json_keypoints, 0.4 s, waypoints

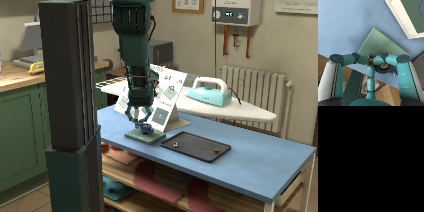R -1 476 59, 1 -1 -100, 90 -44 1, 13, tips 0 -16 135, 12 7 135, -13 7 135. Base. Camera 307 -1081 691, -13 94 -32, 99 14 1
{"arm": {"points": [-1.9, 476.9, 179.0, -16.2, 483.4, 58.8, 13.8, 468.8, 59.1], "thumb": [0.0, -16.1, 135.2], "index": [12.3, 7.1, 135.1], "middle": [-12.8, 7.4, 135.2]}, "base": [0.0, 0.0, 0.000]}

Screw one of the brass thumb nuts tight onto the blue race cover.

{"arm": {"points": [-2.2, 476.4, 179.6, -5.7, 486.0, 59.7, 2.0, 467.5, 59.6], "thumb": [0.0, -11.0, 132.2], "index": [5.7, 3.1, 130.2], "middle": [-6.3, 3.4, 130.3]}, "base": [-0.1, 0.0, 0.000]}
